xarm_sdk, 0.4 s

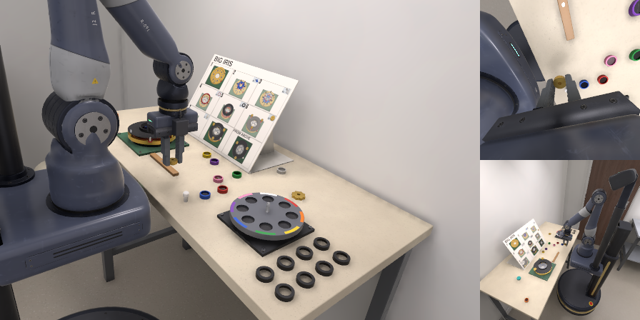R 265 12 88, 0 -2 -100, 100 0 0, 24. Base. Camera -109 -676 468, 59 68 -43, 78 -61 9
arm.set_servo_cartesian([264.5, 11.6, 88.1, -179.7, 1.0, 90.0])
arm.set_gripper_position(182)
base.move(0.0, 0.0, 0.0)

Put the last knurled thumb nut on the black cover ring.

arm.set_servo_cartesian([269.2, 128.7, 87.5, -179.6, 0.0, 135.5])
arm.set_gripper_position(0)
base.move(0.0, 0.1, 0.0)
